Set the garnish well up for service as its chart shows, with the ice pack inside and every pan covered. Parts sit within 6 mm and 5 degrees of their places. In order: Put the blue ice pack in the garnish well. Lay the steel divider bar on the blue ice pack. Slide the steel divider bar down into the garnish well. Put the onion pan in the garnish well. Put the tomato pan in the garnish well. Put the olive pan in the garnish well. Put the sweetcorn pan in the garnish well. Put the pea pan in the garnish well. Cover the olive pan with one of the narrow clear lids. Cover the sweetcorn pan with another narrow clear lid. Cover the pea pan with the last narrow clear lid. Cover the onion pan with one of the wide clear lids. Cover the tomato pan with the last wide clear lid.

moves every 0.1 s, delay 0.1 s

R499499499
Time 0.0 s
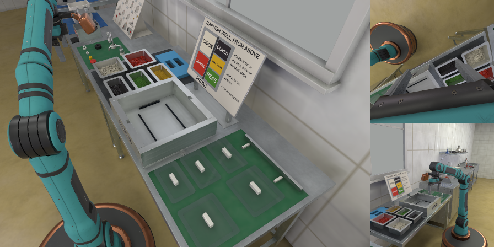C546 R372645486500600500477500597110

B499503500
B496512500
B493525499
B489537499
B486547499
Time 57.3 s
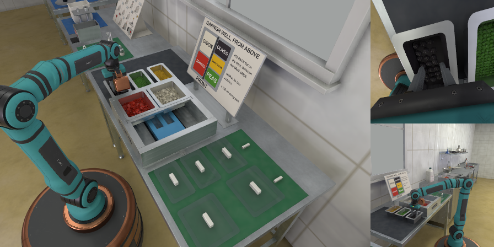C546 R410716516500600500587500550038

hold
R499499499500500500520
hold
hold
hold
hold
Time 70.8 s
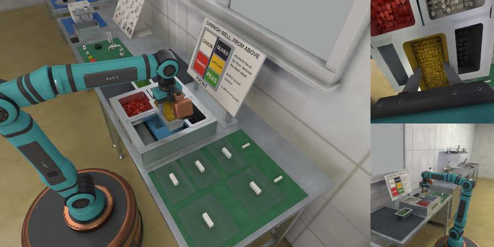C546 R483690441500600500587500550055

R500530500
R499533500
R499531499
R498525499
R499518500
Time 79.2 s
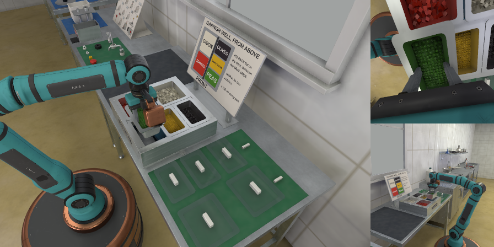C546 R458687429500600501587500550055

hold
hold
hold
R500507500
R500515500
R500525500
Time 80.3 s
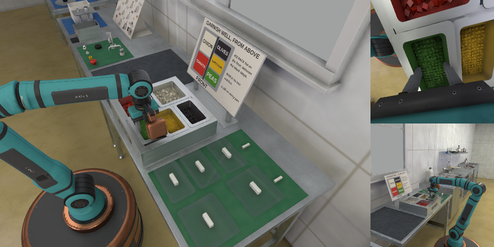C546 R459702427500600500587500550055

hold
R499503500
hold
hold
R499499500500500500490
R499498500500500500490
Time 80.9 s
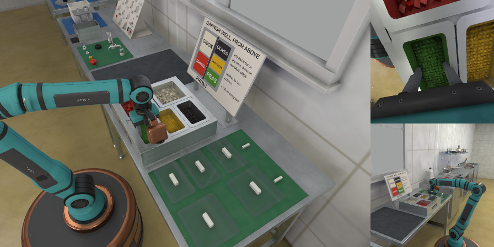C546 R459706427500600500587500550047

R499498500500500500490
R499496499500500499493
R501488499
R504480499
R512475498
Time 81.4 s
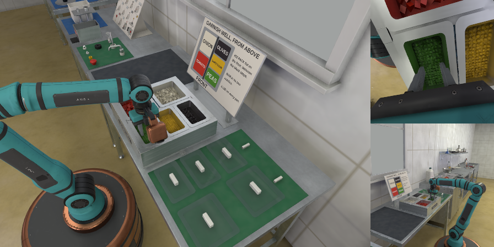C546 R459704427500600500587500550038

R521475496
R535481493
R547488490500500500504
R558495488
R565498487
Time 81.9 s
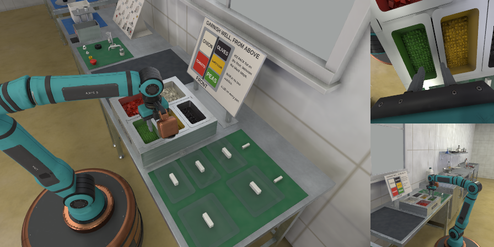C546 R472696425500600500587500550042

R569499487500500500500
R570499487
R570499486
R570499486
R570499486
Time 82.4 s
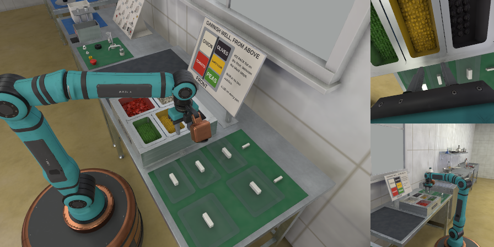C546 R501696420500600500587500550042

R570500486
R569502486
R567506487
R559514489
R550524491
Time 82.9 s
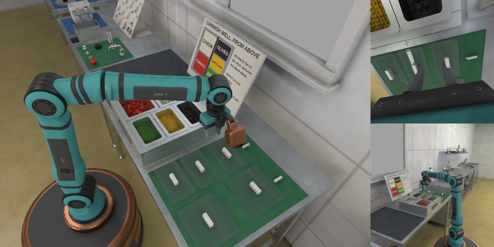C546 R533698414500600500587500550042

R537535493
R526542495
R515542497
R507535499
R502522500
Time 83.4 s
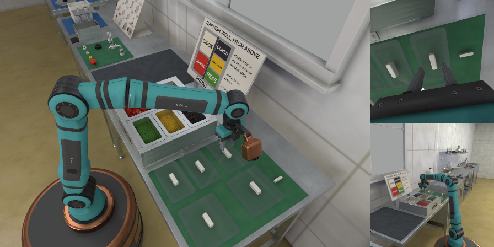C546 R544713412500600500587500550042

hold
R499502500
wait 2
R499499500
hold
R499499501
hold
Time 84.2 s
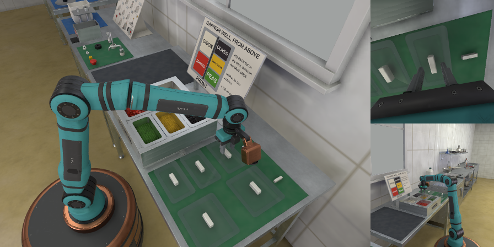C546 R544717412500600500587500550042

hold
R499506501
R499513501
R499518501
R499517500
R499511500
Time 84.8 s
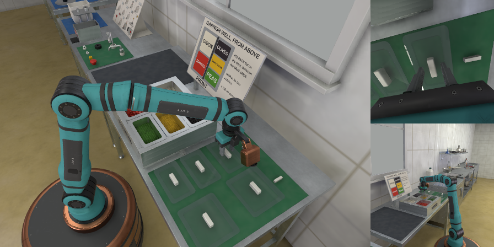C546 R544722412500600500587500550042

hold
R499501500
hold
hold
R499499500500500500460
R499499500500500500460
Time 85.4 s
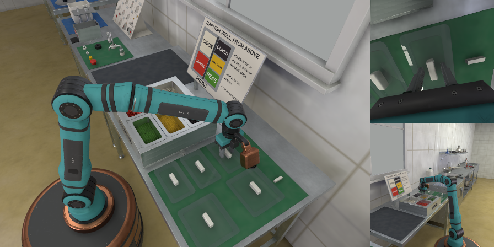C546 R544724412500600500587500550042

R499499500500500500462
hold
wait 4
R499488500
R499477500
R499460500
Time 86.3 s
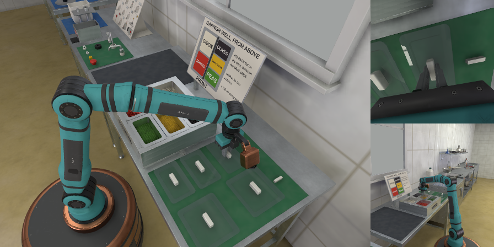C546 R544724412500600500587500550015

R499448501
R496442504
R493443507
R488450513
R482459520
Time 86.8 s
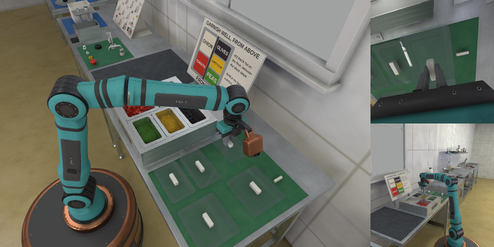C546 R543702413500600500587500550015

R474470529
R467479537
R462488543
R458493547
R456498549
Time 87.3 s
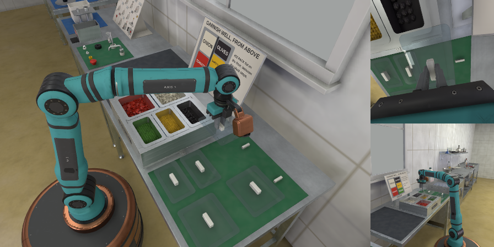C546 R533692425500600500587500550015

R455498550
R456499550
R457499548
R463502542
R470506533
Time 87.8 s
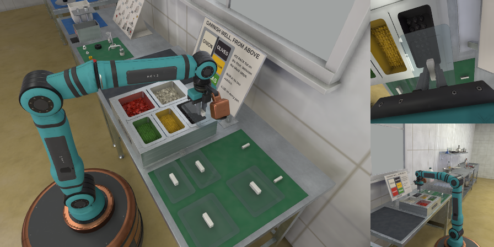C546 R515692445500600499587500550015

R479511522
R487514513
R493511506
R497506502
hold
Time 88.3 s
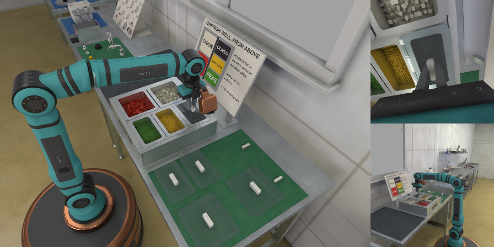C546 R507696455500600500587500550015

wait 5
R499498499
hold
hold
R500502499
R500506499
R500509499
R499508500
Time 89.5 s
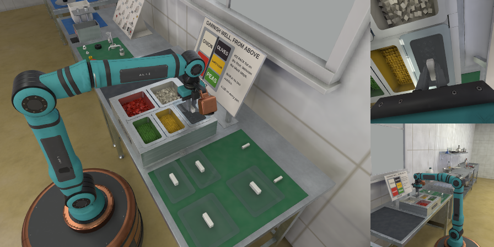C546 R507697455500600500587500550015

R499505500
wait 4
R499500499
R499501499
hold
hold
R499500500500500500523
hold
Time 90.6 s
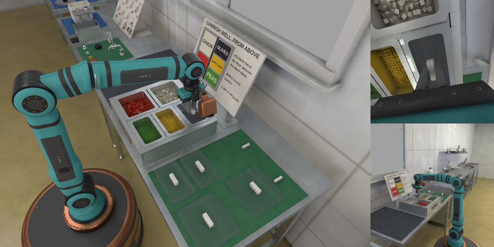C546 R507700455500600500587500550015

R499499500
R499496499
R499489497
R500482495
R501477488
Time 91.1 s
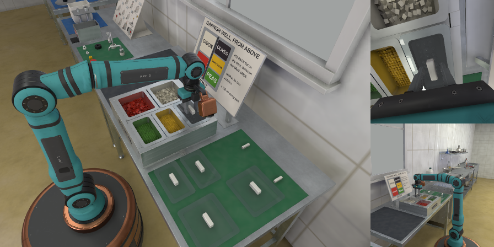C546 R507699455500600500587500550038

R502476480
R503481467
R504488456500500500504
R506494445
R507497438
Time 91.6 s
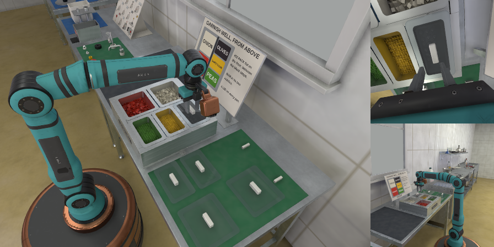C546 R508691443500600500587500550042

R508498435
R508499433
R508501433
R507503434
R506510440
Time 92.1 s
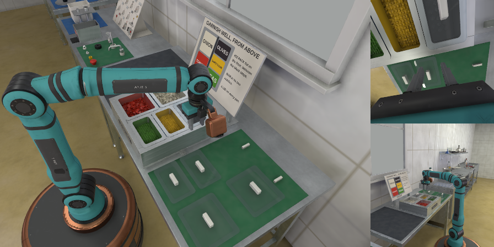C546 R512691419500600501587500550042

R505517447
R505528458
R504536467
R502546478
R500550487
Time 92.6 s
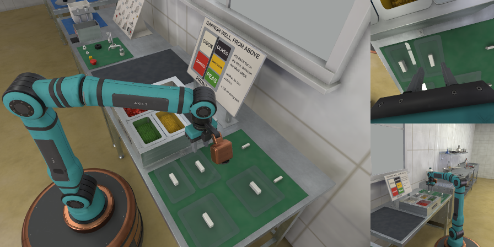C546 R514699398500600501587500550042

R499545494
R499535498
R499520500
hold
R499502501
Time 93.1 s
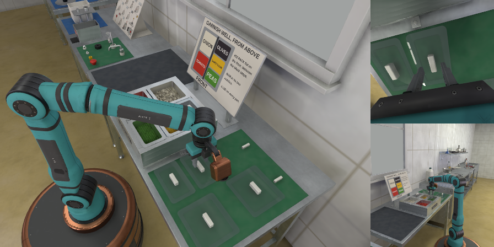C546 R515716394500600500587500550042

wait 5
R499498501
hold
hold
R499505500
R499512500
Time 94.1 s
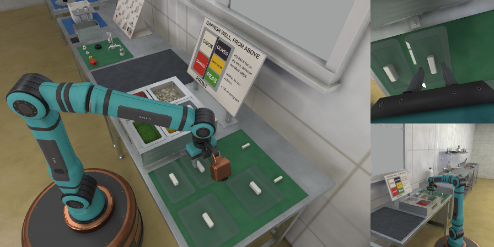C546 R515717395500600500587500550042

R499518500
R499517500
R499512500
hold
hold
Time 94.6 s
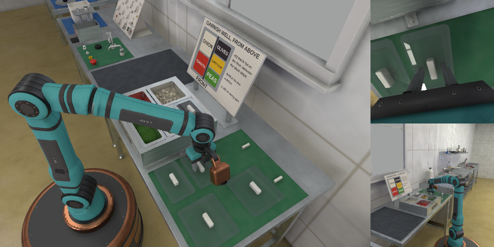C546 R515724394500600500587500550042

hold
hold
R499499501500500500460
R499499501500500500460
R499499501500500500464
hold
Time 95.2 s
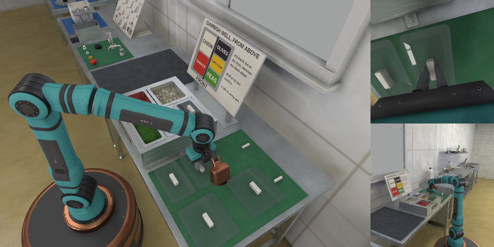C546 R515724395500600500587500550016

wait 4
R499487500
R499474500
R499456500
R499444500
R498436503
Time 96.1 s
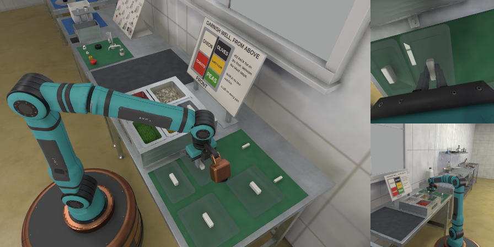C546 R515717395500600500587500550015

R495436507
R490444515
R484454523
R476468533
R470478543
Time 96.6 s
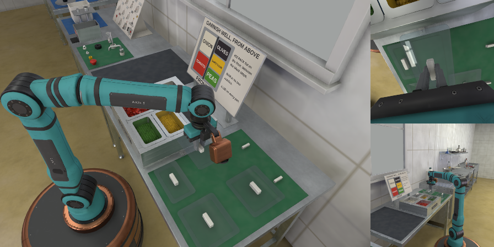C546 R511692400500600500587500550015

R464487551
R461494556
R459498558
R459499559
R461500556
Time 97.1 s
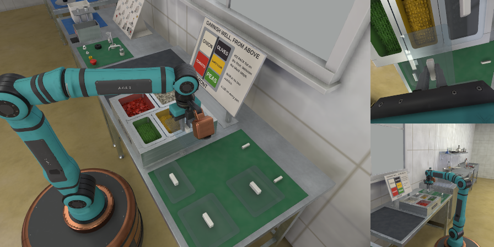C546 R498688419500600499587500550015

R464501551
R471507541
R478513531
R486520519
R492523510
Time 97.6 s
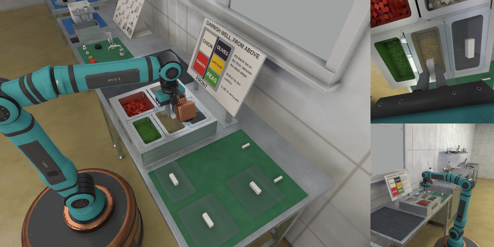C546 R485690439500600499587500550015

R496517504
hold
hold
hold
hold
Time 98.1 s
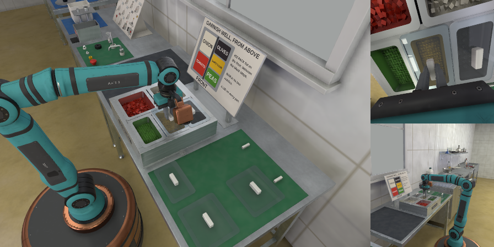C546 R483696441500600500587500550015

hold
R500499499
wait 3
R499503500
R499506500
R499509500
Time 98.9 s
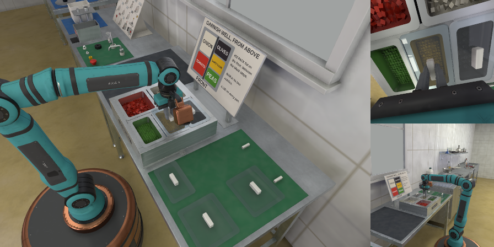C546 R483697441500600500587500550015

R499508499
R499505499
hold
hold
hold
R499499500500500500523
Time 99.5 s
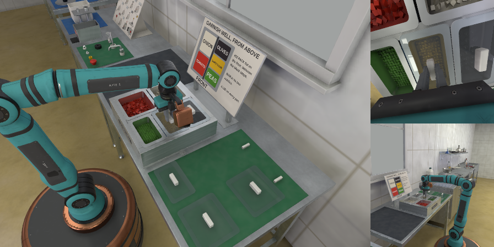C546 R483699441500600500587500550015

hold
R499498500
R499496499
R499489498
R500482495
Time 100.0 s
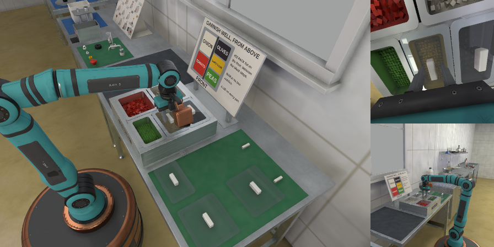C546 R483699441500600500587500550038

R500477488
R501478479
R502483466
R503489453500500500504
R503495443
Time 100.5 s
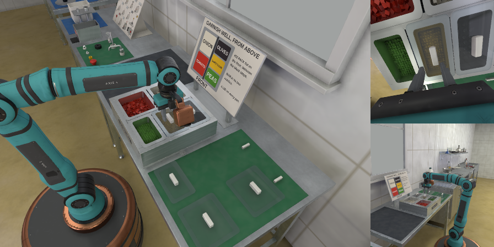C546 R484691433500600500587500550038

R503497437
R504499434
R504499432
R504501432
R504503433
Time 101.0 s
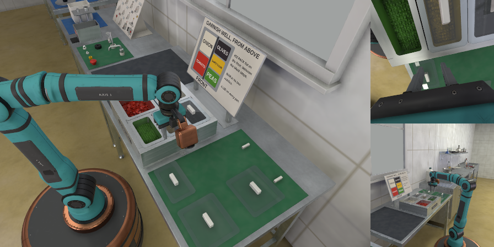C546 R486691407500600501587500550042

R504509439
R503516446
R502527456
R501536466
R500546478
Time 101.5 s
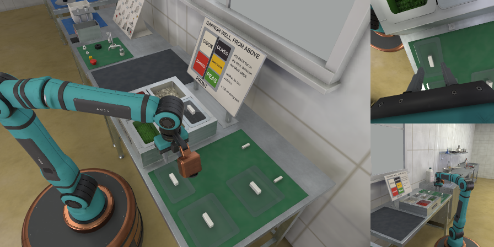C546 R488699383500600501587500550042

R500551487
R500546494
R499536497
R499521499
hold
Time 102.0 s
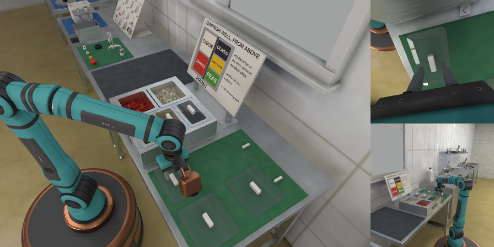C546 R488716379499600500587500550042

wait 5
R499498501
hold
hold
hold
R499506500
R499513500
